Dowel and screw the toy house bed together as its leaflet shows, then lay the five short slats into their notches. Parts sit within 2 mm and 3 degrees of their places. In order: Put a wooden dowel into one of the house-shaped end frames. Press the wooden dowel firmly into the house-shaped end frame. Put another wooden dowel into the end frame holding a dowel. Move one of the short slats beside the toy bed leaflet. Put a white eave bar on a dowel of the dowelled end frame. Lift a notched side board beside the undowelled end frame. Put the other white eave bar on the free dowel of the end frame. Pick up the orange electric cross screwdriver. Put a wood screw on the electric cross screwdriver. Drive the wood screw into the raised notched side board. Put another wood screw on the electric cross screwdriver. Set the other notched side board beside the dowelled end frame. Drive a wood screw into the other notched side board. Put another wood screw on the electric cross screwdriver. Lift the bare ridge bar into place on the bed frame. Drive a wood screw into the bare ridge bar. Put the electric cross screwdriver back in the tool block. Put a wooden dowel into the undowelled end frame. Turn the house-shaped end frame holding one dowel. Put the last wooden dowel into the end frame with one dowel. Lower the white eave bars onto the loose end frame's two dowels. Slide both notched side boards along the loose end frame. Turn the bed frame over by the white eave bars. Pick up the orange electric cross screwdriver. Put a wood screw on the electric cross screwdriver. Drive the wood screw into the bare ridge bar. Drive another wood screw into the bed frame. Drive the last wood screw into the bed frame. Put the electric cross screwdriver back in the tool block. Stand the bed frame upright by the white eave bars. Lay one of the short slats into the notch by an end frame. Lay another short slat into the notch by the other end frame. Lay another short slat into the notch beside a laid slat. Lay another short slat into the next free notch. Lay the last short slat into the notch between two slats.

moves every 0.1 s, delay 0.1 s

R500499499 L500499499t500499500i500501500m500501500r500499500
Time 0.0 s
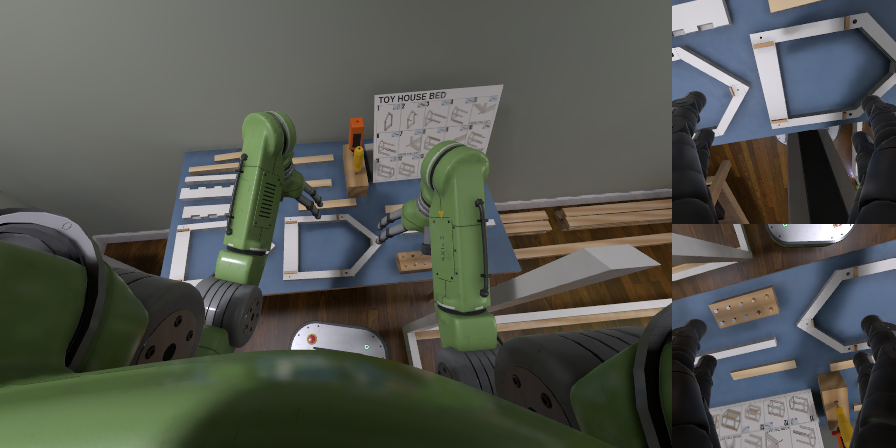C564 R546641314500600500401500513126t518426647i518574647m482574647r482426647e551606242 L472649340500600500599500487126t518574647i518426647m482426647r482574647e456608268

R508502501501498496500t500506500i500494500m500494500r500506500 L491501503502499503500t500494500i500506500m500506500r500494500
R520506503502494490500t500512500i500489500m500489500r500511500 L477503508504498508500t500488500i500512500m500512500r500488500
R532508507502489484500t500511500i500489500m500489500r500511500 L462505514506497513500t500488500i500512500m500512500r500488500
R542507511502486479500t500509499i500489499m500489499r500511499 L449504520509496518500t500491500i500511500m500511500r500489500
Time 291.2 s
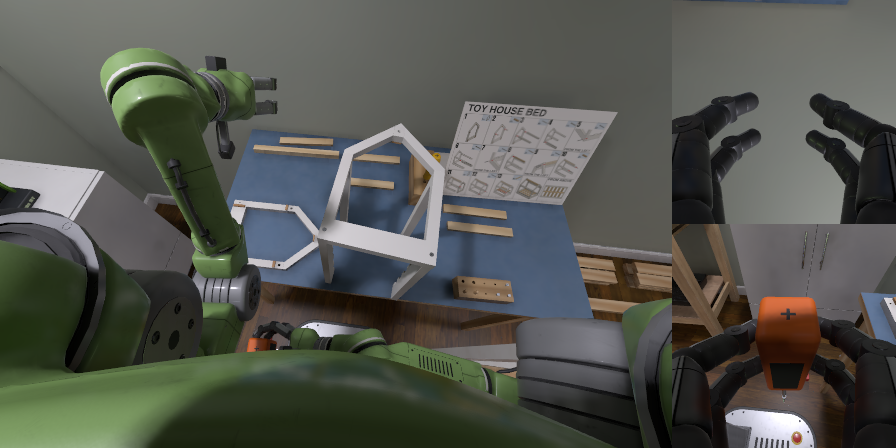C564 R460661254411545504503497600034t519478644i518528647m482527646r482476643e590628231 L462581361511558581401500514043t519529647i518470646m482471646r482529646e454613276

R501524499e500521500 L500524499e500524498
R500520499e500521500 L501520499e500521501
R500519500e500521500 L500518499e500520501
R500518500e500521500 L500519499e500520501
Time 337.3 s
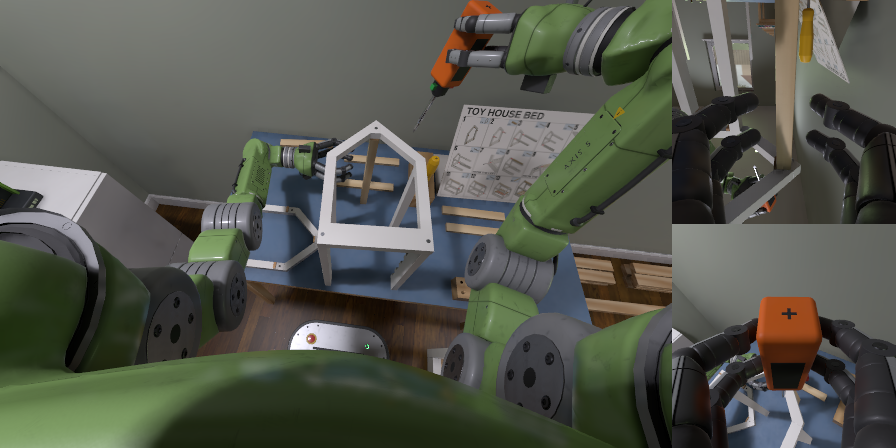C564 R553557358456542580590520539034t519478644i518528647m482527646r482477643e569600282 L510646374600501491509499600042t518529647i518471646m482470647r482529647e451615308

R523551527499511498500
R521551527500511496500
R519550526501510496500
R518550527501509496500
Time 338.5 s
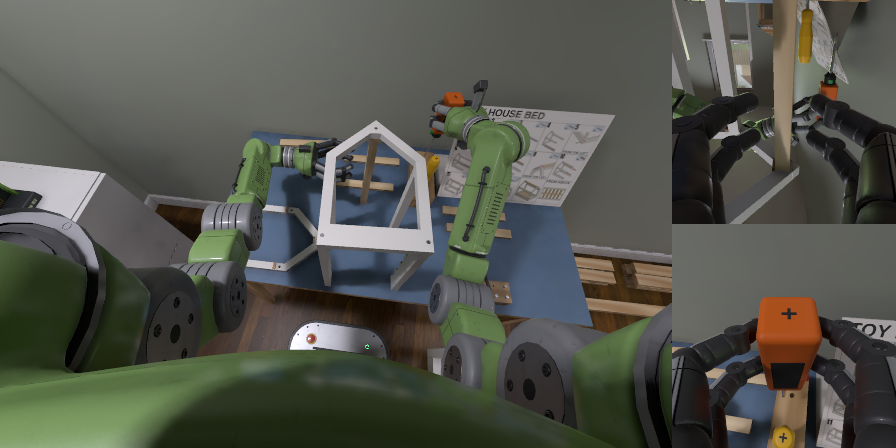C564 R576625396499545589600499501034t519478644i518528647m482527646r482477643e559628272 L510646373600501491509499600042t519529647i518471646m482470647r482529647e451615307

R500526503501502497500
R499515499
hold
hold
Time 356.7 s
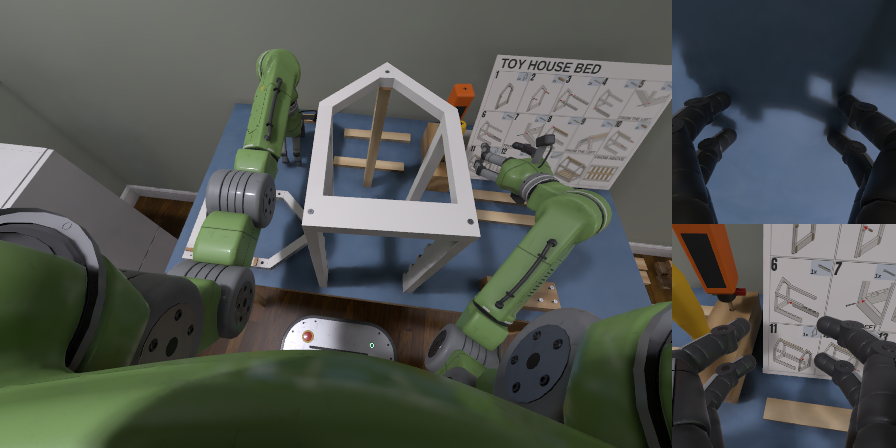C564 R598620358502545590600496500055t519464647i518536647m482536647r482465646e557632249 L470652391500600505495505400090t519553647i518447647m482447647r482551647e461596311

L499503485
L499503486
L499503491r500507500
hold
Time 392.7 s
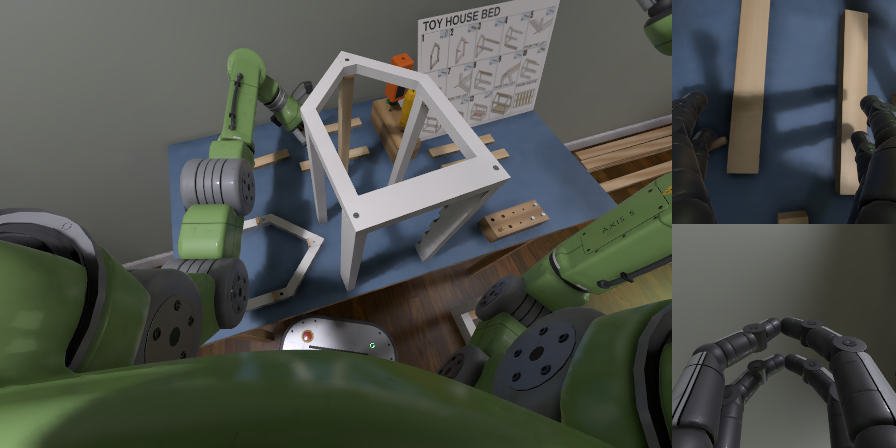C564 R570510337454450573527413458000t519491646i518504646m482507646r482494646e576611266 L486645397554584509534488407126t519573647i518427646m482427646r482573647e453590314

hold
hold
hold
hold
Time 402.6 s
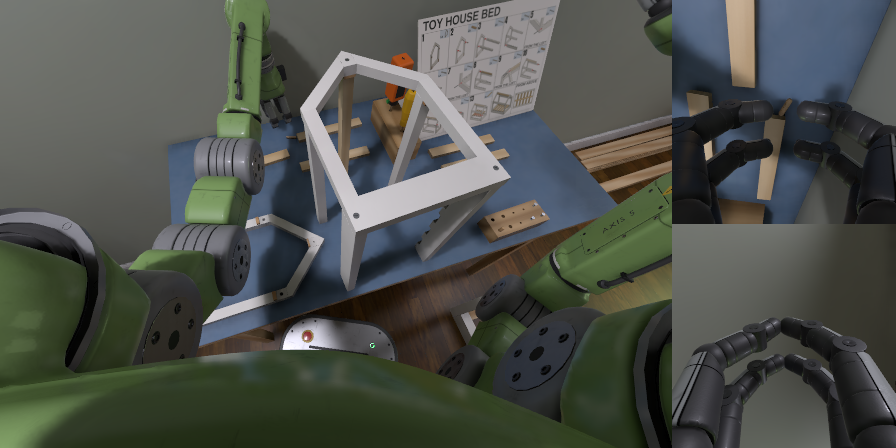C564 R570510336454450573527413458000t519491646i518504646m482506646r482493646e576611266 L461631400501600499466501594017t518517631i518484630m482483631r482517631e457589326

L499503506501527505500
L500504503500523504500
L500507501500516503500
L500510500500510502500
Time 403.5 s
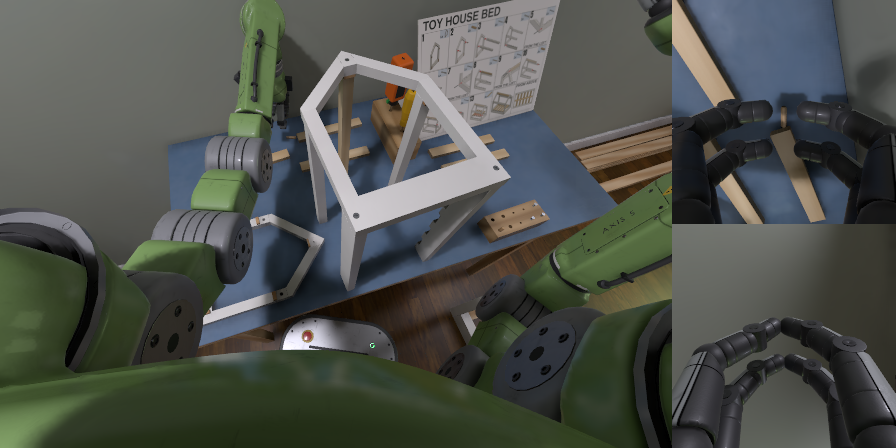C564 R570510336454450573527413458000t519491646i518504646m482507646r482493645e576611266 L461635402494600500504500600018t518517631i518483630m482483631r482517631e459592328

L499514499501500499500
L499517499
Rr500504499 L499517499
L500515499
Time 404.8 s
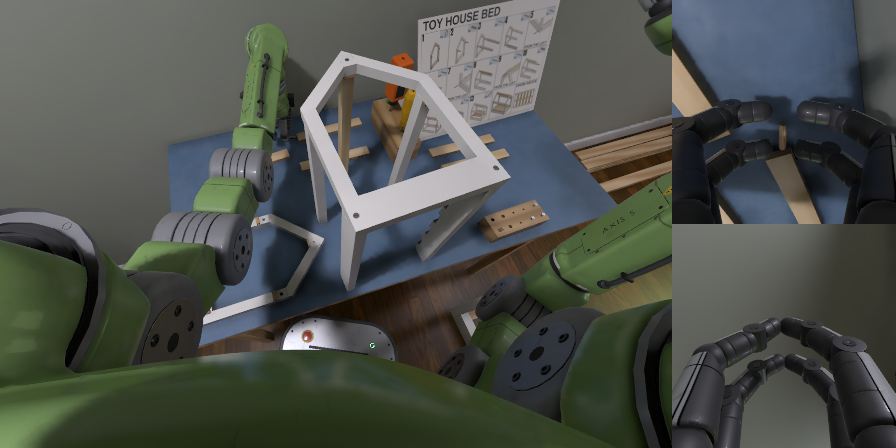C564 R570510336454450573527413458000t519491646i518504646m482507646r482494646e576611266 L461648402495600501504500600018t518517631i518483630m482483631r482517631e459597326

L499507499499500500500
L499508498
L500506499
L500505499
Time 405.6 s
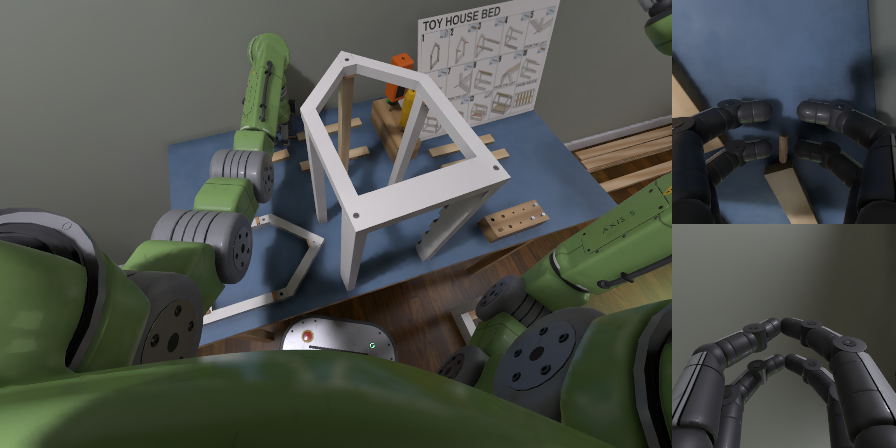C564 R570510336454450573527413458000t519491646i518504646m482507646r482494646e576611266 L461652402495600499504501600018t518517631i518483630m482483631r482517631e458598326

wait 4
L499500498
hold
L500500499
hold
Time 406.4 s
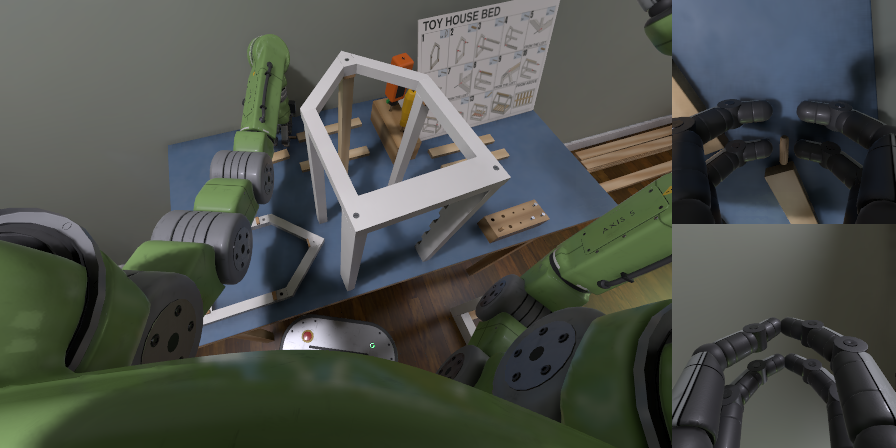C564 R570510336454450573527413458000t519491646i518504646m482507646r482494646e576611266 L461653402495600500504501600018t518517631i518483630m482483631r482517631e458598326

Ri500496499 L500499499
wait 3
Lt500493500i500505500m500505500r500495500
hold
Lm500505500r500495500
Lt500496500i500505501m500505500r500495500
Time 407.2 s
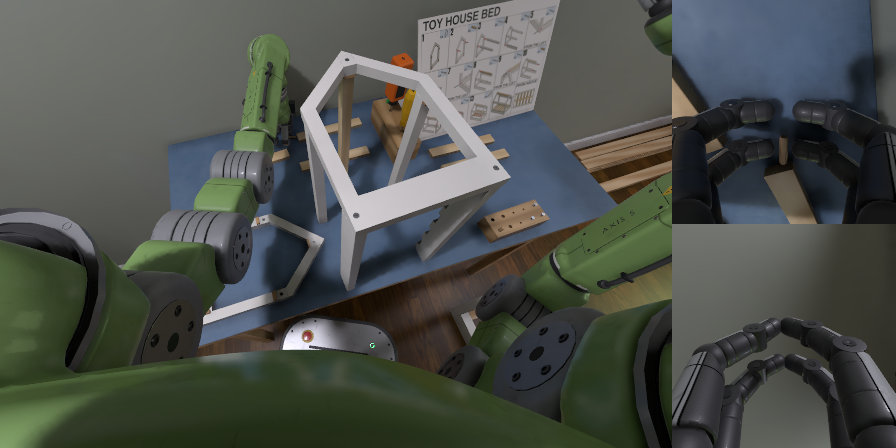C564 R570510336454450573527413458000t519491646i518504646m482507646r482494646e576611266 L461653402495600500504501600008t519511631i518487630m482487631r482513631e458598326

Li500505501m500505500r500495500
Lt500497500i500505500m500505500r500495500
Lt500496500i500506500m500505500r500495500
Lt500500499i500501499m500501499r500499499
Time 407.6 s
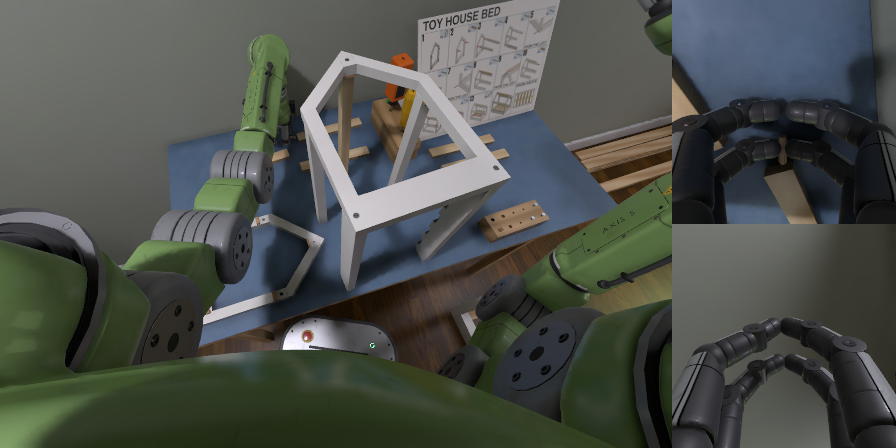C564 R570510336454450573527413458000t519491646i518504646m482507646r482494646e576611266 L461653402495600500504501600000t519508631i518492631m482491631r482509631e458598326

L500501499t500499498i500503497m500505497r500496497
Lt500500498i500503497m500504497
Lt500498498i500505497m500506496r500494496
Lt500500499i500502500m500504498r500496498
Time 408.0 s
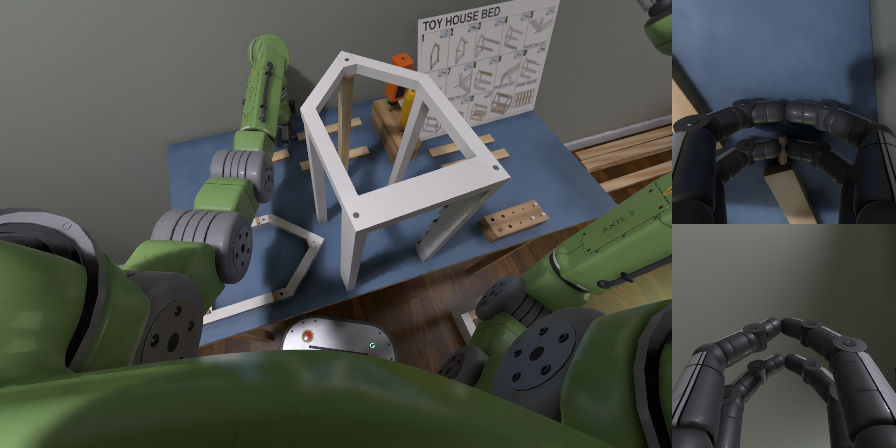C564 R570510337454450573527413458000t519491646i518504646m482507646r482494646e576611266 L461653402495600500504501600000t519507630i518494630m482491631r482509631e459598326

Li500501500
Li500501499
Lt500499500
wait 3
L499496499
L499492499
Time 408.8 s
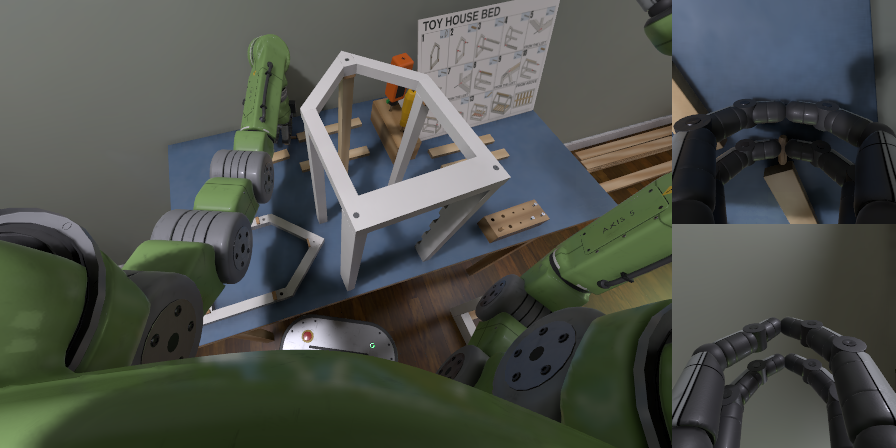C564 R570510337454450573527413458000t519491646i518504646m482507646r482494646e576611266 L461653402495600500504501600000t519508630i518494630m482490631r482509631e458598326

L500489499
L500489498
L500489498
L499489499
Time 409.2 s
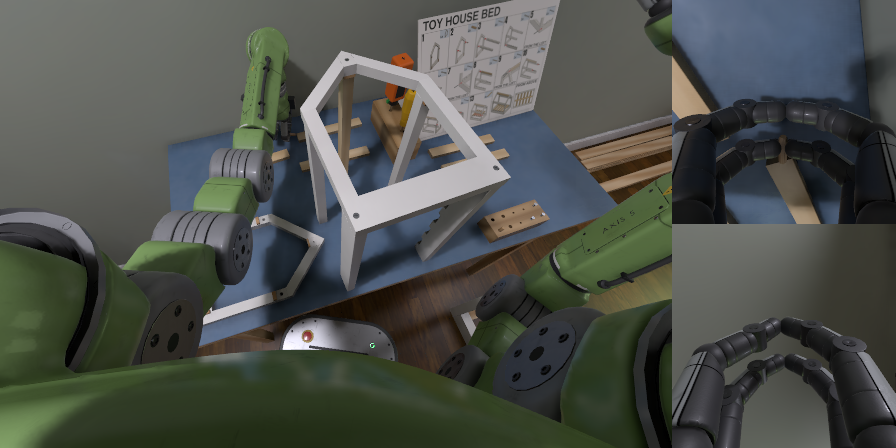C564 R570510336454450573527413458000t519491646i518504646m482507646r482494646e576611266 L461648402495600500504500600000t518508630i518494630m482490631r482509631e458597326

L500487499
L500484499
L500488499
hold
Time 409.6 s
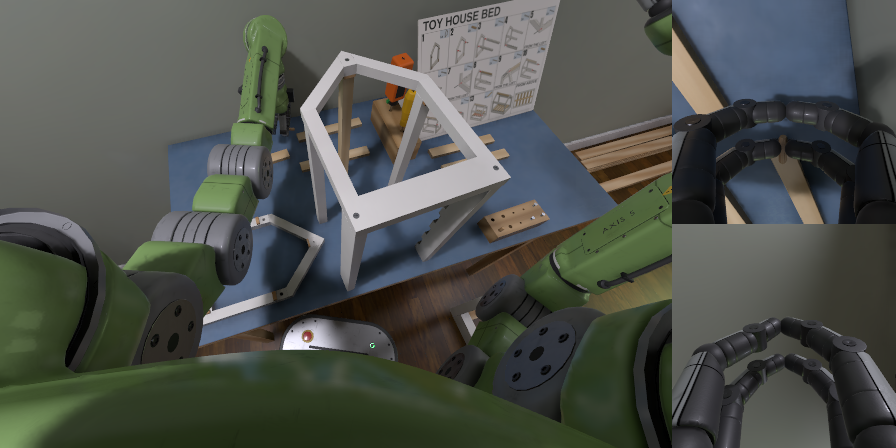C564 R570510336454450573527413458000t519491646i518504646m482507646r482494646e576611266 L461643402495600500504500600000t518508630i518494630m482490631r482509631e459595327

hold
hold
L499494498
L500487497
L500482496
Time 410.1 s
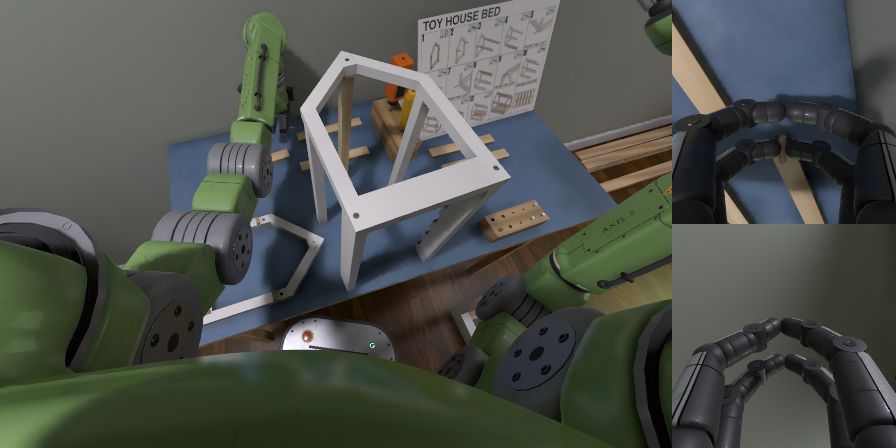C564 R570510336454450573527413458000t519491646i518504646m482507646r482494646e576611266 L461642402495600500504501600000t518508630i518494630m482490631r482509631e459594327

L501480495
L502479493
L502479492
L502482491
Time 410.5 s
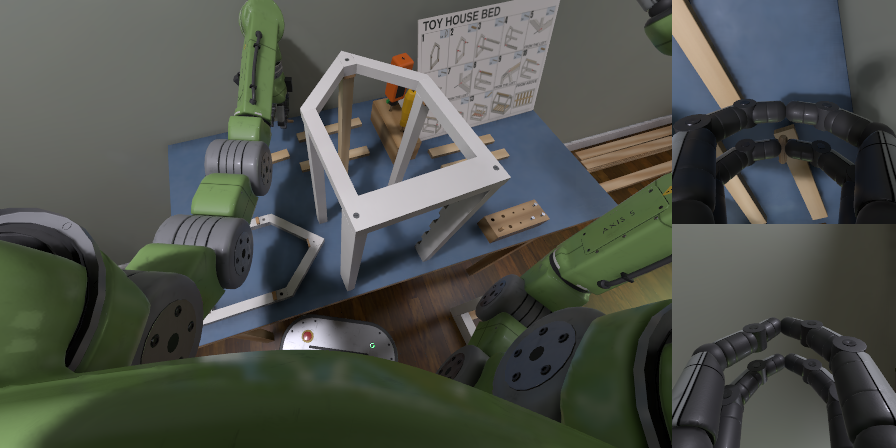C564 R570510336454450573527413458000t519491646i518504646m482507646r482494646e576611266 L461634401495600500504500600000t519508630i518494630m482490631r482509631e459592326

L502485491
Re500500502 L501492493e501491496
hold
hold
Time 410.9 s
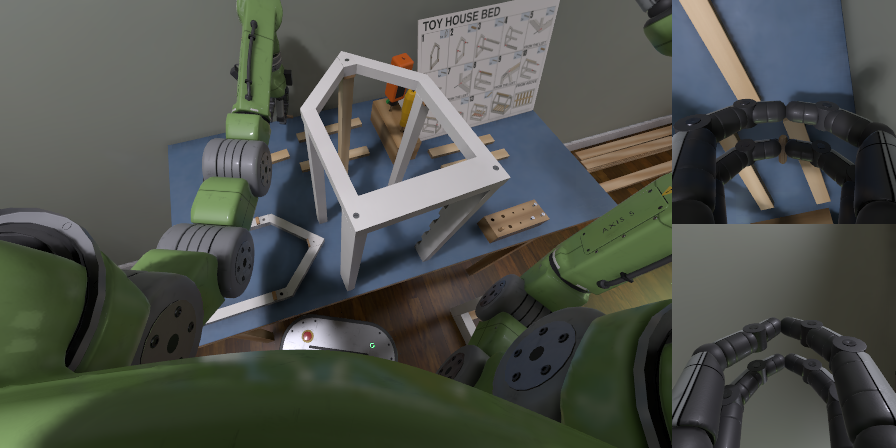C564 R570511336454450573527413458000t519491646i518504646m482507646r482494646e576611266 L462629398495600500504500600000t519508630i518494630m482490631r482509631e459590324

L500500499500500500500
hold
B499500502
B493499511
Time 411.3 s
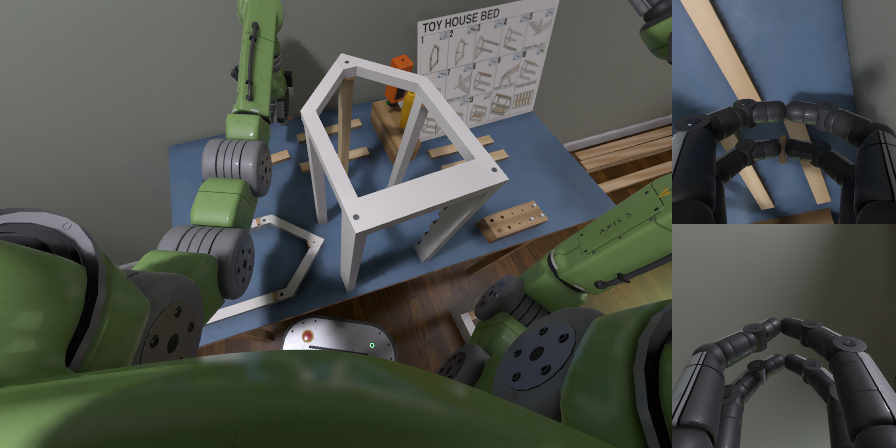C564 R570511337454450573527413458000t519491646i518504646m482507646r482494646e576612266 L462629397495600500504500600000t519508630i518494630m482490631r482509631e459589324

L499499498 B484497525
B474494541
B466492554
B460491563
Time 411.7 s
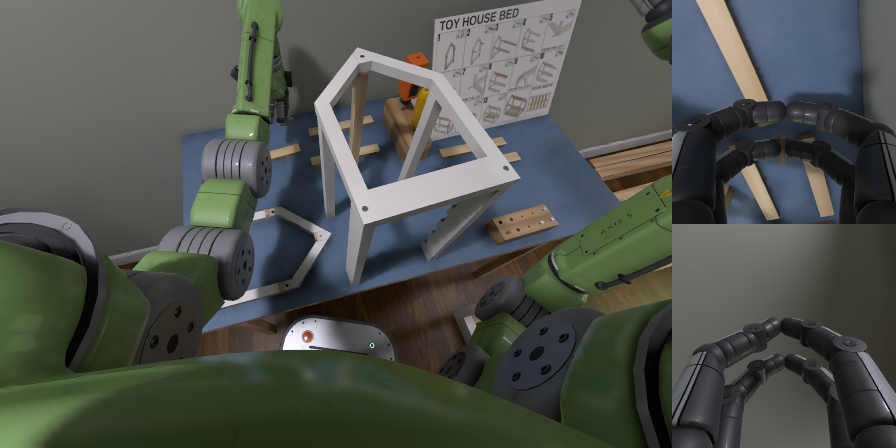C564 R570511336454450573527413458000t519491646i518504646m482507646r482494646e576612264 L462629396495600500504501600000t518508630i518494630m482490631r482509631e459589322

B457490568
B456490570
B458490568
B463491560
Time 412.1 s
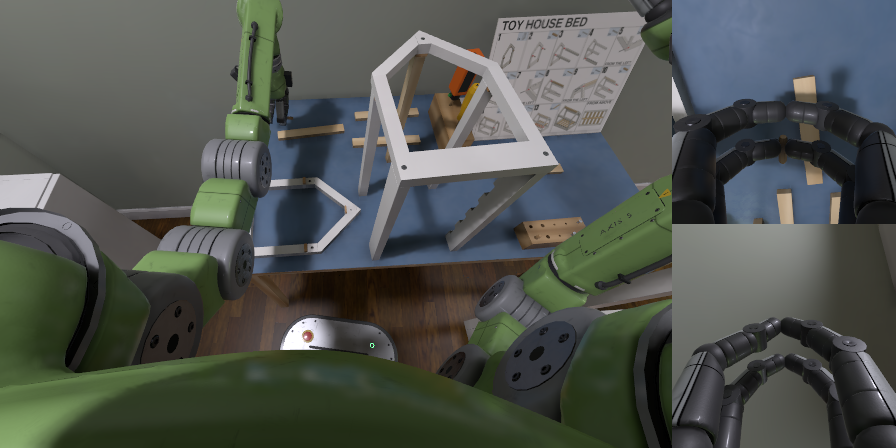C564 R570511336454450573527413458000t519491646i518504646m482507646r482494646e576612266 L462629397495600500504500600000t519508630i518494630m482490631r482509631e460590324

B469493550
B477495536
B487497521
Rm500496498
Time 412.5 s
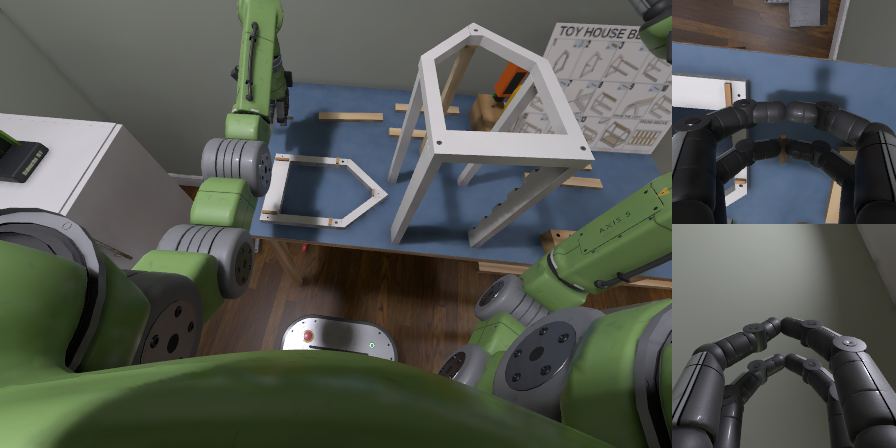C564 R570511337454450573527413458000t519491646i518504646m482507646r482494646e576612268 L462629398495600500504500600000t518508630i518494630m482490631r482509631e459590325

hold
hold
hold
hold
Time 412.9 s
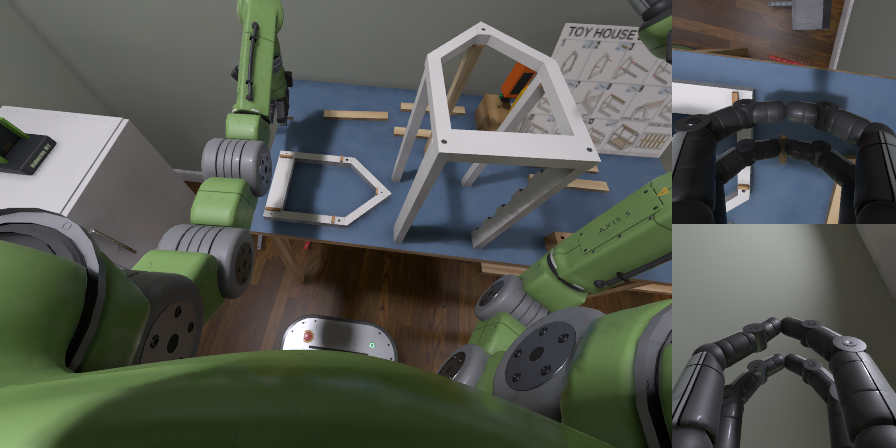C564 R570512337454450573527413458000t519491646i518504646m482506646r482494646e576612266 L462630397495600500504501600000t519508630i518494630m482490631r482509631e459589324

hold
hold
hold
hold
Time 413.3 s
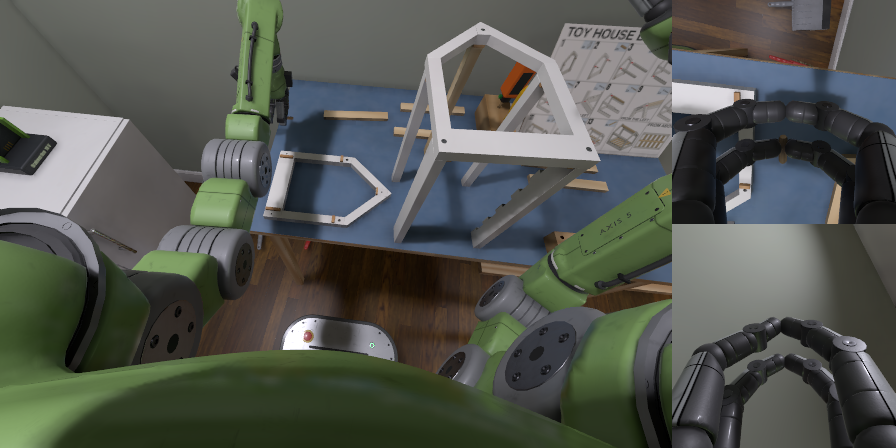C564 R570511336454450573527413458000t519491646i518504646m482506646r482494646e576612267 L462629398495600500504500600000t519508630i518494630m482490631r482509631e459590324

hold
hold
R506487490i500497498 L505499483503502502500
R512474482 L511499467505504503500
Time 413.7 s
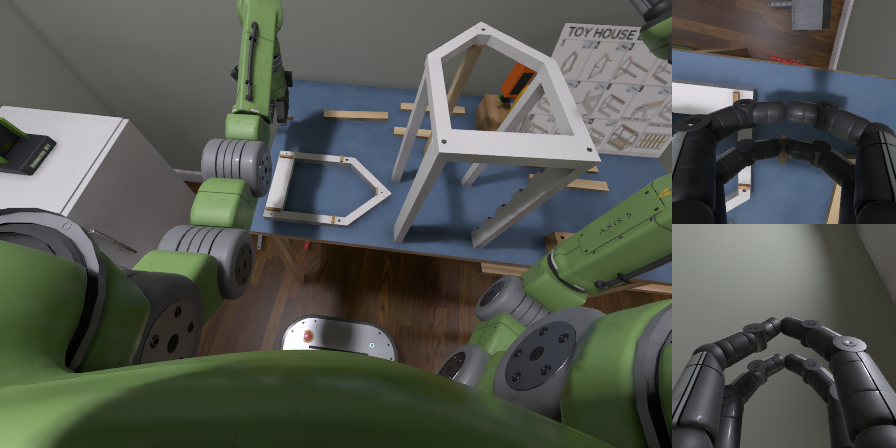C564 R570511336454450573527413458000t519491646i518504646m482506646r482494646e576612266 L462629397495600500504500600000t518508630i518494630m482490631r482509631e459590324

R517464474 L517497455507506505500
R520460471m500497499 L519495449508507507500
R522456470 L523495445509508509500
R523453469 L526494442511510510500
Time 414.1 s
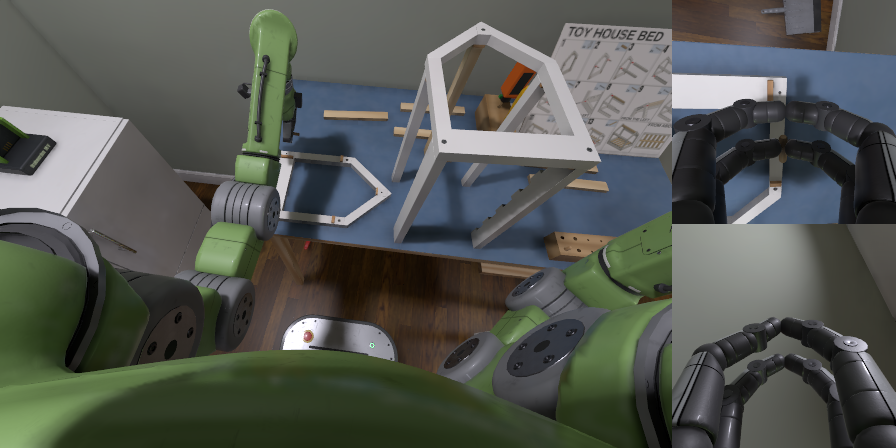C564 R578495326453450573527413458000t519491646i518504646m482507646r482494646e591597267 L469628378487598514514488598000t519508630i518494630m482491631r482509631e464604299

R523454469 L527493443512511512500
R521455470 L526493445512511514500
R518460474 L526494449511511515500
R514467479 L525495454511511515500
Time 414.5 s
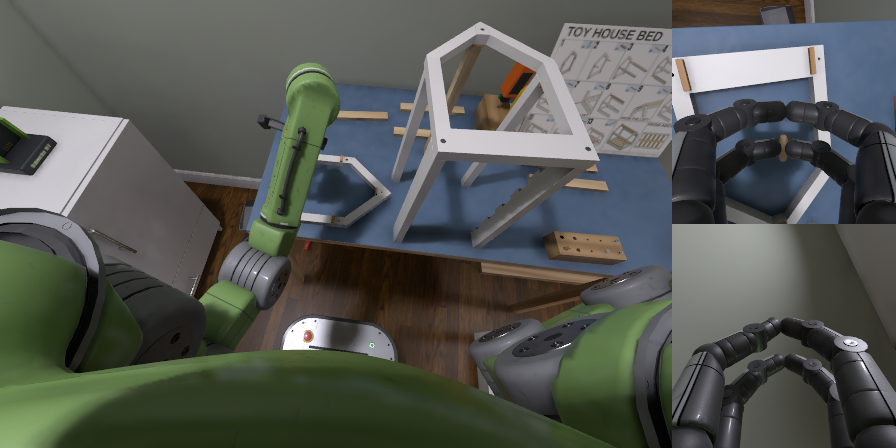C564 R587478315453451573526413459000t519491646i518504646m482507646r482494646e602584263 L479625357475591533530475592000t518508630i518494630m482491631r482509631e466612280

R508479487i500496499 L523496461512510516500
R502492495 L521497465512509517500
R499498499 L520498470511509517500
L518498474511509517500
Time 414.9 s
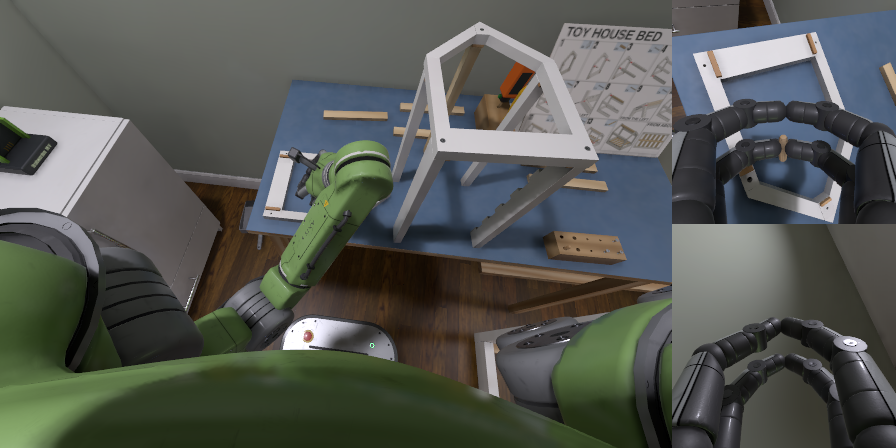C564 R591469309454450573527413458000t519491646i518504646m482507646r482494646e608575259 L490622339461573556553468578000t519508630i518494630m482491631r482509631e466623264

L517499479511508518500
L515501482511507519500
L513503486511507519500
L511505490510506519500
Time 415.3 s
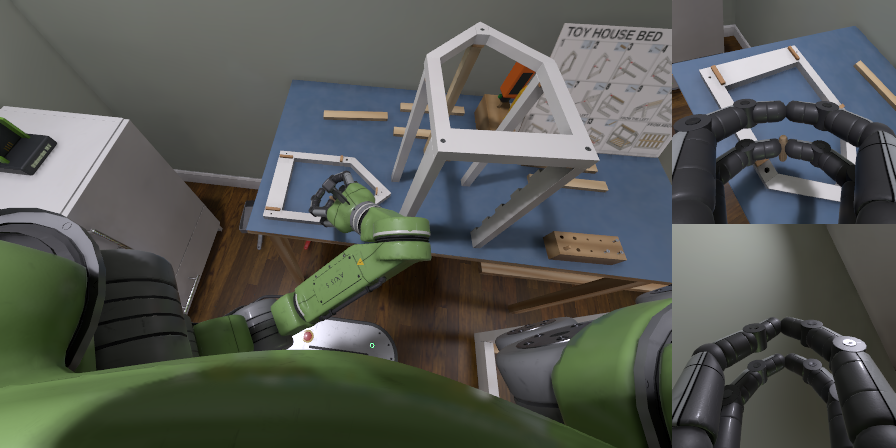C564 R591469309454450573527413458000t519491646i518504646m482507646r482494646e608576259 L497621331453553570568471567000t519508630i518494630m482491631r482509631e466628261

L510507493510505520500
L508508496511505520500
L506511499511504519500
L504513502510503519500
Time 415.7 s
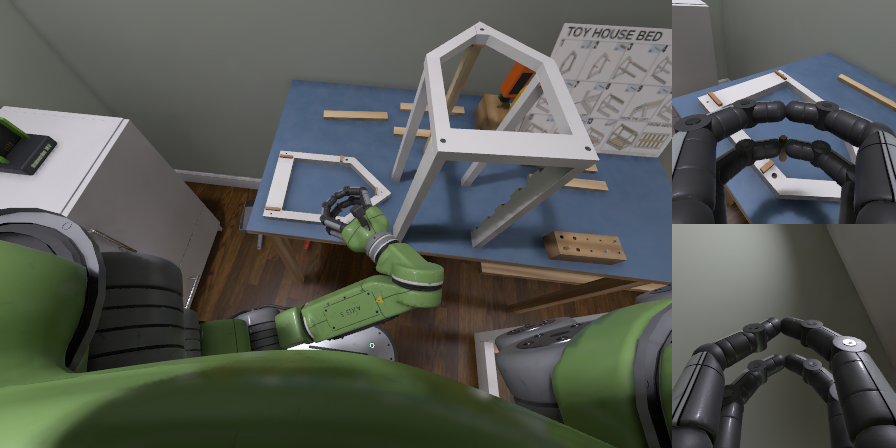C564 R591469309454450573527413458000t519491646i518504646m482507646r482494646e608576259 L502624329447522582581485556000t519508630i518494630m482491631r482509631e463632258

L502515502509502518500
L501516502508502516500
L500520501505501510500
L498524500
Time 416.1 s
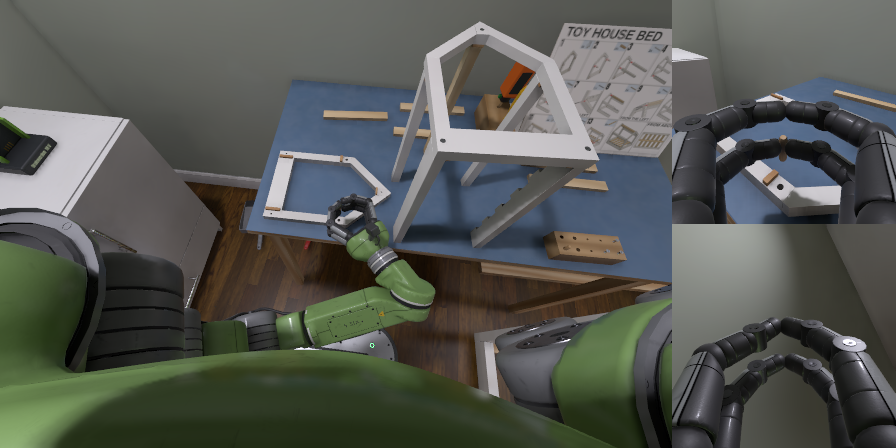C564 R591469309454450573527413458000t519491646i518504646m482507646r482494646e608576259 L503629330447500585585498553000t519508630i518494630m482491631r482509631e462633257

L498518499
L499507499
hold
hold
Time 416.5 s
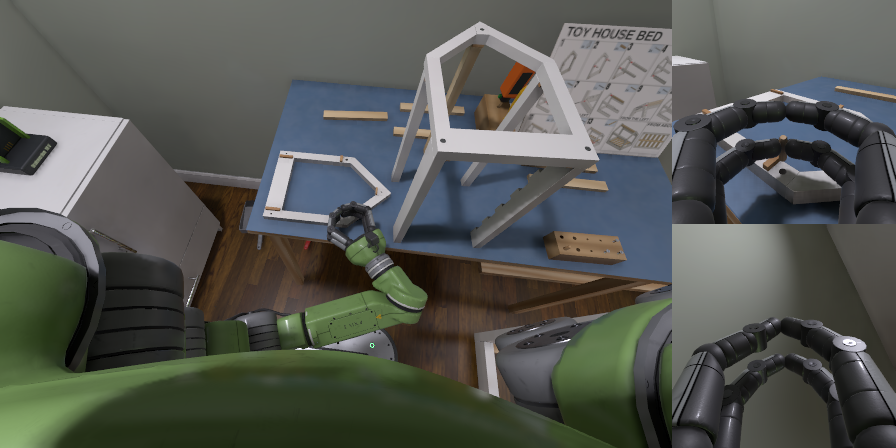C564 R591469309454450573527413458000t519491646i518504646m482507646r482494646e608576259 L503636330447497585585500553000t518508630i518494630m482491631r482509631e462634257

hold
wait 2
R497499499
hold
hold
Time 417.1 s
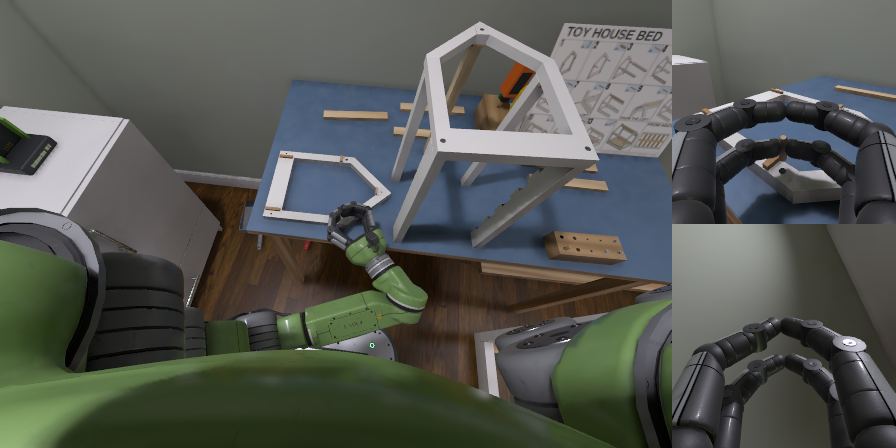C564 R591469309454450573527413458000t519491646i518504646m482507646r482494646e608576259 L503636330447497585585500553000t519508630i518494630m482491631r482509631e462634257

hold
L499501500497500498500
L498502501494500496500
L498501501493500495500
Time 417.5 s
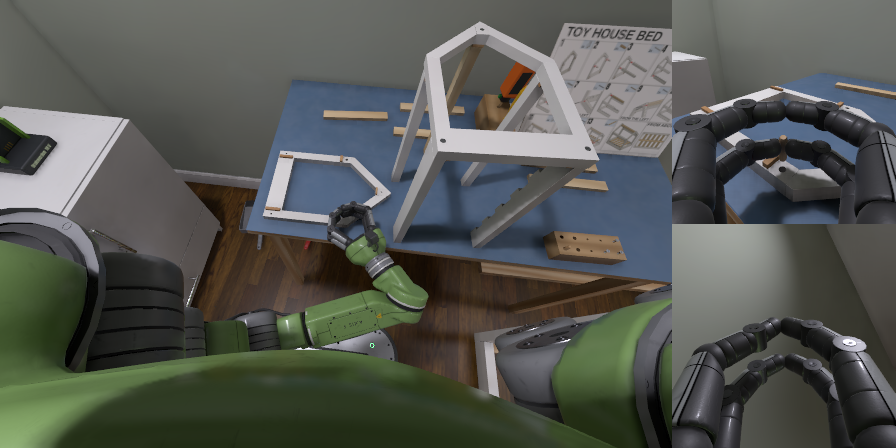C564 R591469309454450573527413458000t519491646i518504646m482507646r482494646e608576259 L503637330447502585585500553000t519508630i518494630m482491631r482509631e462634257

L498501501493501496500
L498503500496501498500
L499503499499500499500
L499502499
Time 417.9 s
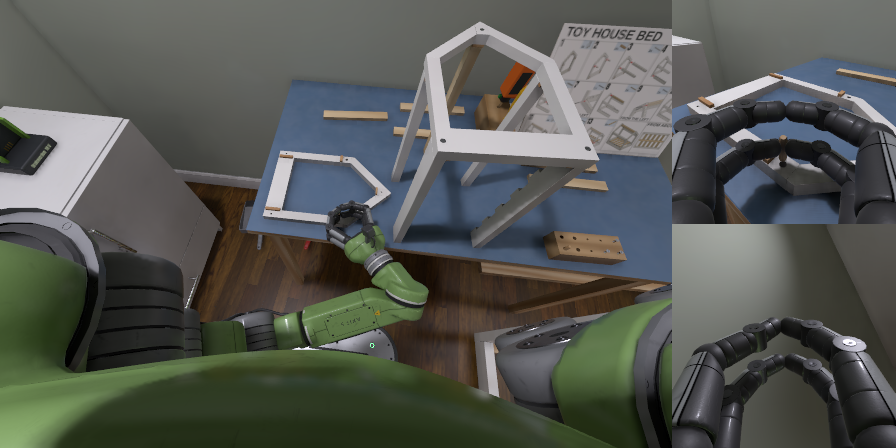C564 R591469309454450573527413458000t519491646i518504646m482507646r482494646e608576259 L502638331448510585585500553000t519508630i518494630m482491631r482509631e461634257

L499501500
hold
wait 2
L500500499
L500501498
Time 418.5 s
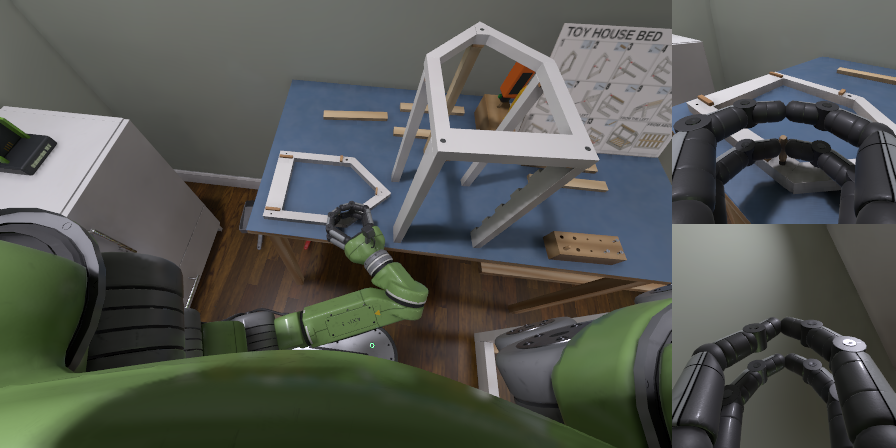C564 R591469309454450573527413458000t519491646i518504646m482507646r482494646e608576259 L502639331447510585585500553000t519508630i518494630m482491631r482509631e461634257

hold
L499501499
L499501500
L499502500
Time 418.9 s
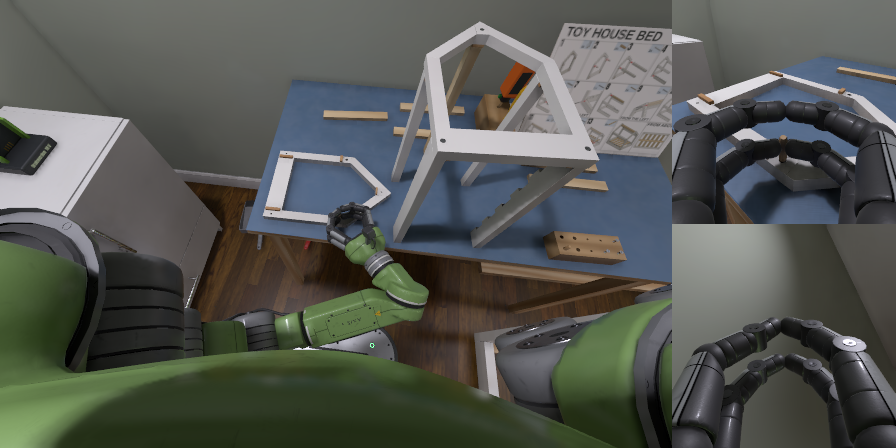C564 R591469309454450573527413458000t519491646i518504646m482507646r482494646e608576259 L503639330447510585585500553000t519508630i518494630m482491631r482509631e461634257

L499502499
L499502499
L499502499
L499502499
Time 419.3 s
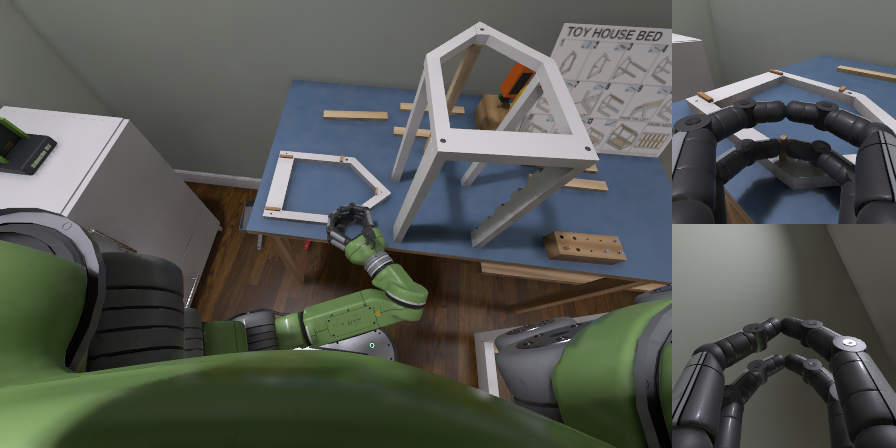C564 R591469309454450573527413458000t519491646i518504646m482507646r482494646e608576259 L503640330447510585585500553000t519508630i518494630m482491631r482509631e461634257

hold
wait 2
Lt500500499i500500499m500503498r500497498
Lt500504500i500495500m500498499r500502499
Lt500509501i500490501m500493499r500507499
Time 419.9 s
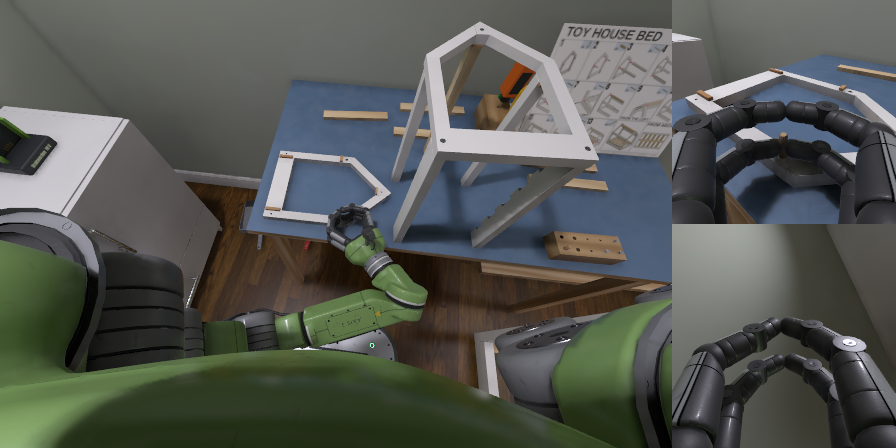C564 R591469309454450573527413458000t519491646i518504646m482507646r482494646e608576259 L503641330447510585585500553000t518508630i518494629m482491631r482509631e461634257

Lt500510501i500489501m500491500r500509500
hold
Lt500503500
hold
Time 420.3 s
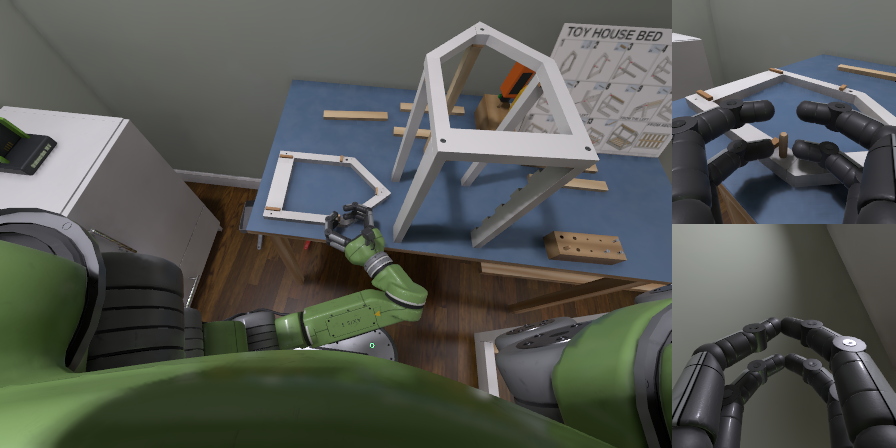C564 R591469309454450573527413458000t519491646i518504646m482507646r482494646e608576259 L503641330447510585585500553019t518518631i518483630m482483631r482517631e461634257

hold
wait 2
L499498500t500503500i500497500m500497500r500503500
L499497500
L499494499t500505500i500495500m500495500r500505500
